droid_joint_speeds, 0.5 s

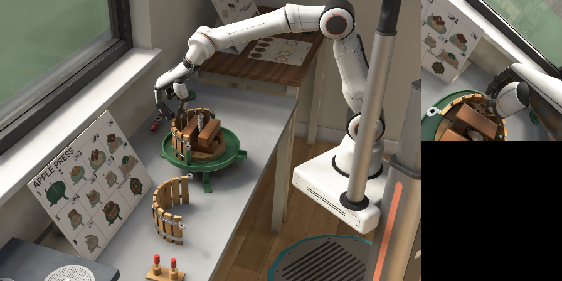R joints -41 15 96 -16 45 -3, 533 424 197, -10 -6 -99, 82 57 -12, 12, tips 22 51 175, 34 85 177, 9 84 177, -15 61 79, -31 59 72. Torso joints 422. Base. Camera -811 1271 1148, 67 -50 -56, -60 -80 0

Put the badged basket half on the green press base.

[-0.36, 0.02, -0.12, -0.16, 0.20, 0.17, 0.85, -0.002, -0.008, 0.002, 0.000, 0.005, 0.002, 0.000, 0.004, 0.002, 0.002, -0.007, 0.022, -0.001, -0.005, 0.016, 0.000, 0.000, 0.000, 0.000]
